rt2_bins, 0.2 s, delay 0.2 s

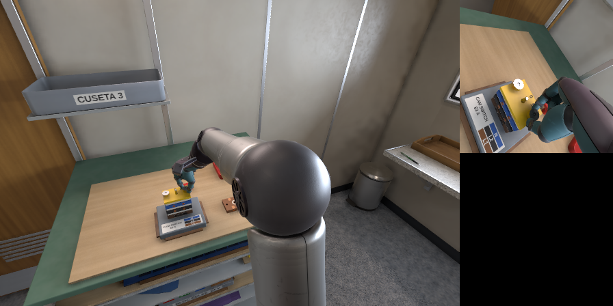R 587 73 130, 0 0 -100, 83 56 0, 5, tips 16 33 124, 16 62 125, 6 45 63, -10 43 56, -22 42 51. Base. Camera 26 123 625, 79 -29 -55, -34 -94 0

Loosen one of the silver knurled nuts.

0 129 128 128 128 128 128 237 129 115 131 126 141 132 128 128 128 128 128 128 128 128 128 128 128 128
